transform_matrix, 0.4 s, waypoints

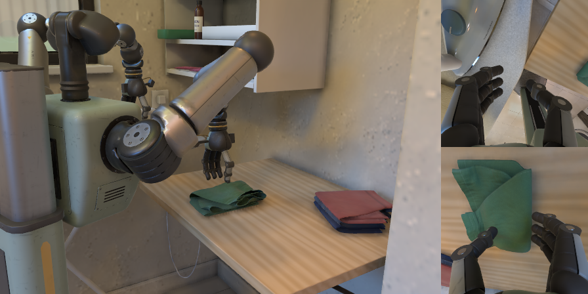R 481 -107 71, -5 -12 -99, 33 93 -13, 59, tips 0 -40 145, 23 38 147, 0 38 146, -23 38 147. L 451 253 215, 4 0 -100, 1 -100 0, 40, tips 0 30 145, 23 -28 147, 0 -28 147, -23 -28 147. Camera -492 -871 499, 76 60 -26, 62 -78 1
right matrix: -0.942 0.332 -0.051 0.481 0.336 0.934 -0.121 -0.107 0.007 -0.132 -0.991 0.071; gripper: 0.059; thumb: 0.000 -0.040 0.145; index: 0.023 0.038 0.147; middle: 0.000 0.038 0.146; ring: -0.023 0.038 0.147
left matrix: 0.999 0.011 0.044 0.451 0.011 -1.000 -0.004 0.253 0.044 0.004 -0.999 0.215; gripper: 0.040; thumb: 0.000 0.030 0.145; index: 0.023 -0.028 0.147; middle: 0.000 -0.028 0.147; ring: -0.023 -0.028 0.147

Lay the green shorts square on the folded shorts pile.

right matrix: -0.942 0.332 -0.057 0.486 0.337 0.930 -0.151 -0.092 0.003 -0.161 -0.987 0.021; gripper: 0.060; ring: -0.023 0.039 0.146
left matrix: 0.999 0.011 0.044 0.451 0.012 -1.000 -0.005 0.253 0.044 0.005 -0.999 0.215; thumb: 0.000 0.029 0.144
